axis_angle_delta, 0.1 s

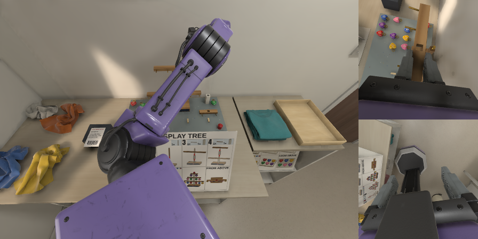R 385 -177 391, 0 0 -100, 0 -100 0, 94. L 451 593 334, -61 36 -71, 50 86 0, 25. Base. Head 57 52. Camera 91 63 709, 34 52 -78, 84 -54 0

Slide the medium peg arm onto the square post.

right position: 0.0 0.0 0.0
left position: 0.3 2.8 0.0; rotation: -0.58 0.41 0.70 0.7; gripper: 0.0
base: 0.0 0.0 0.0
